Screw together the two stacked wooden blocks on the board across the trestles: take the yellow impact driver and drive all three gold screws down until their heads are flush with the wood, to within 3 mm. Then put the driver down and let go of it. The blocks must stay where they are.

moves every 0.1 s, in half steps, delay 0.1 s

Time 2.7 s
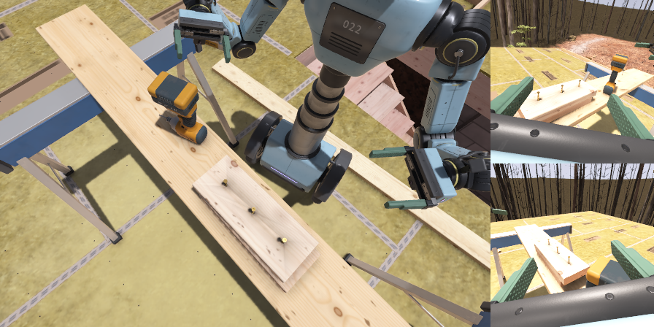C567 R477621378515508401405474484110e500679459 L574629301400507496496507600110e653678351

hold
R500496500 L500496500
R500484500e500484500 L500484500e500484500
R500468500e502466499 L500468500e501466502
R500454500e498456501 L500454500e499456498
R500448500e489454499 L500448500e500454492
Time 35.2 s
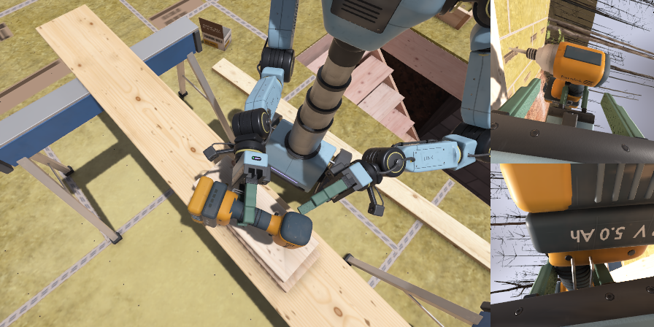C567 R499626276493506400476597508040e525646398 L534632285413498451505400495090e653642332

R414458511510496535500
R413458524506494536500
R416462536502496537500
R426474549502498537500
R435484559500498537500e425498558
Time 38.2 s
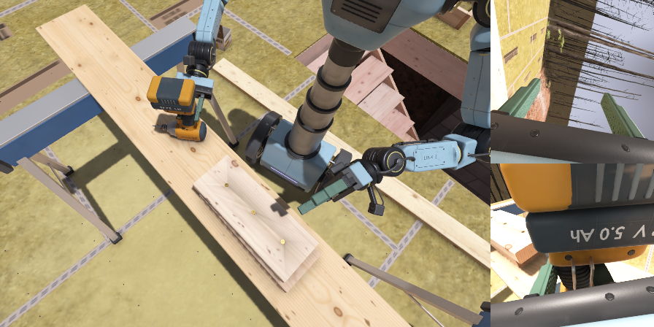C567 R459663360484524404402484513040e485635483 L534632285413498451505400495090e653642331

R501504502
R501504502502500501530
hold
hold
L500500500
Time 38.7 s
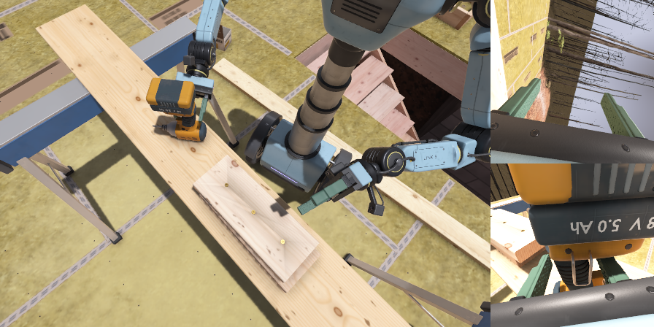C567 R459663360484525405402483512069e485635483 L534632285413498451505400495090e653642331

R500502500
hold
hold
hold
R500502500
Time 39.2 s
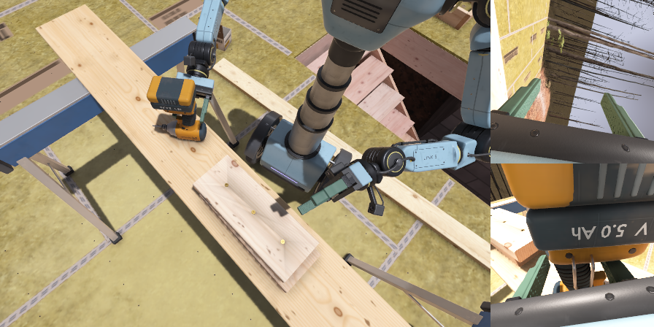C567 R459663360484525405402483512070e486636483 L534632285413498451505400495090e653642331

R501502502
R500500508
R504500522
R506502538
R509502556
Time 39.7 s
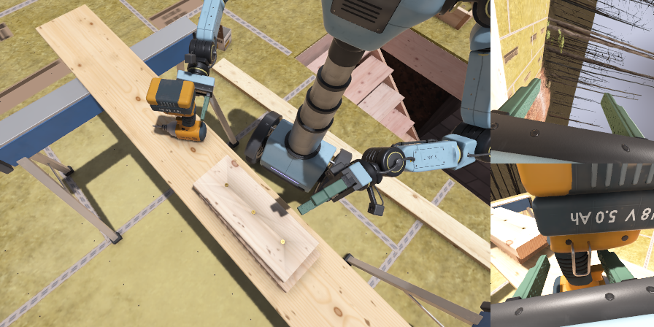C567 R460664363484525405402483512070e486634485 L534632285413498451505400495090e653642332

R513500569498500501530
R514500575
R511500570500500500500
R508500552
R505500532
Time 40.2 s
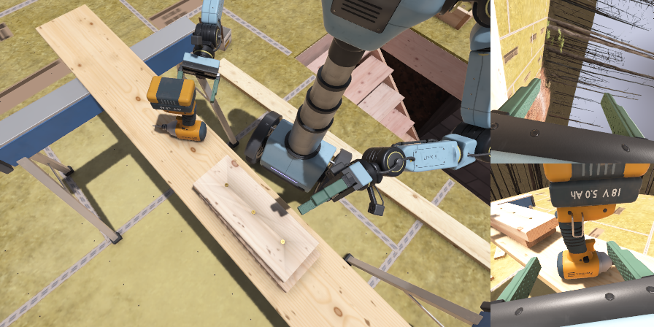C567 R463664381484525405402483512100e488622500 L534632285413498451505400495090e653642332

R504498513
R501500504
hold
hold
hold
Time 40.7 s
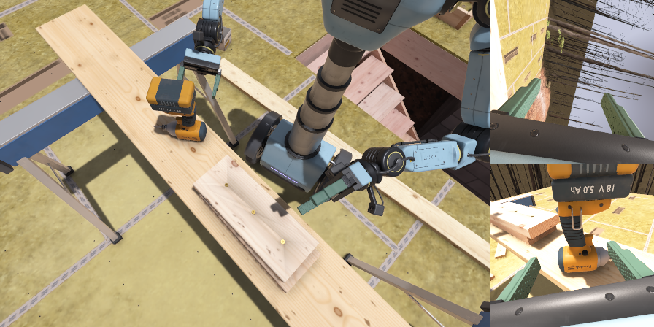C567 R464664384484525405402483512100e489619502 L534632285413498451505400495090e653642332

hold
hold
R498502499
hold
hold
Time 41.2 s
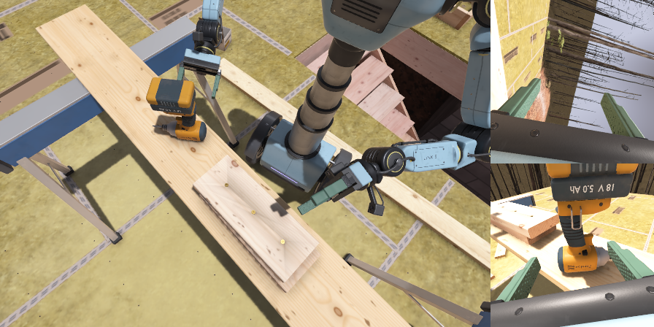C567 R463664384484525405402483512100e488619502 L534632285413498451505400495090e653642331

hold
hold
hold
hold
hold
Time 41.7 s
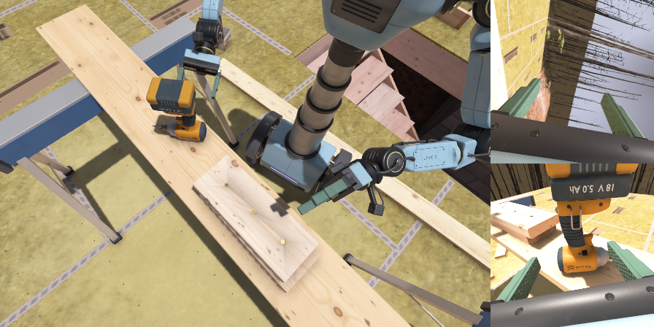C567 R463664384484525405402483512100e488619502 L534632285413498451505400495090e653642331

hold
hold
hold
hold
hold
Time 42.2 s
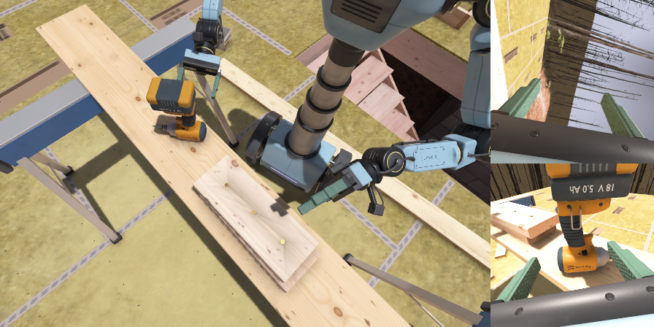C567 R463664384484525405402483512100e488619502 L534632285413498451505400495090e653642331

hold
hold
hold
hold
hold
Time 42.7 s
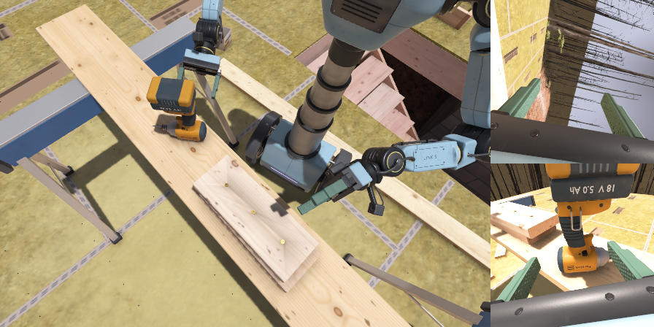C567 R463664384484525405402483512100e488619502 L534632285413498451505400495090e653642331

hold
hold
hold
hold
hold
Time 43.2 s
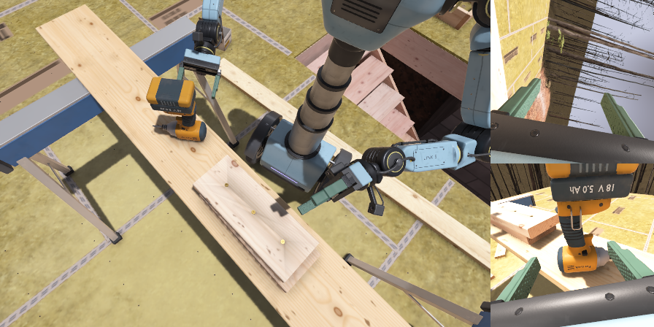C567 R463664384484525405402483512100e488619502 L534632285413498451505400495090e653642331

hold
hold
hold
hold
hold
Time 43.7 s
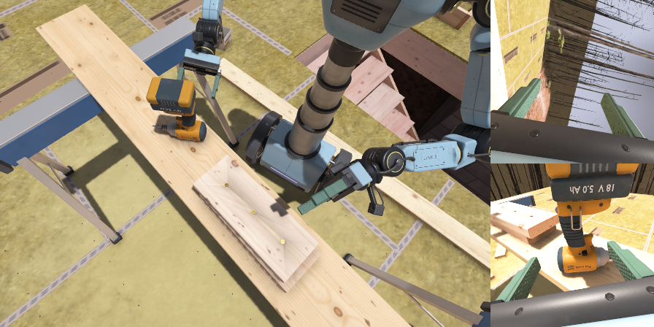C567 R463664384484525405402483512100e488619502 L534632285413498451505400495090e653642331

hold
hold
hold
hold
hold
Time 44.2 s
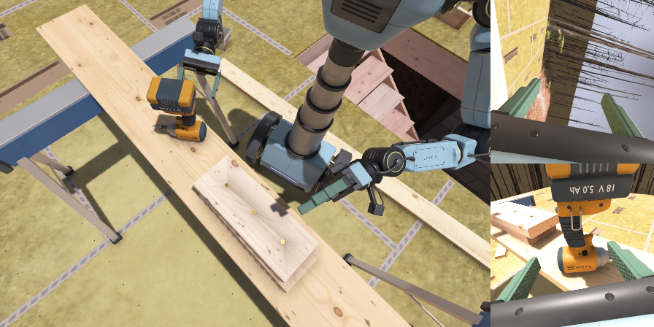C567 R463664384484525405402483512100e488619502 L534632285413498451505400495090e653642331

hold
hold
hold
hold
hold
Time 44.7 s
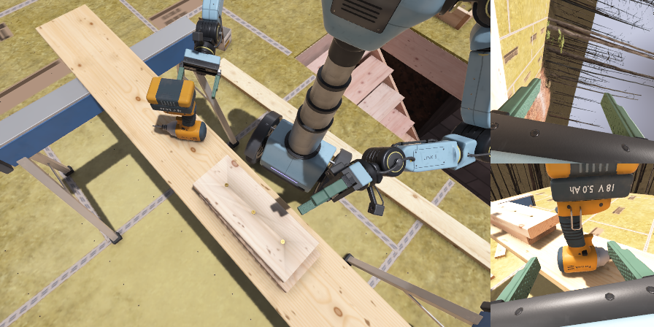C567 R463664384484525405402483512100e488619502 L534632285413498451505400495090e653642331

done
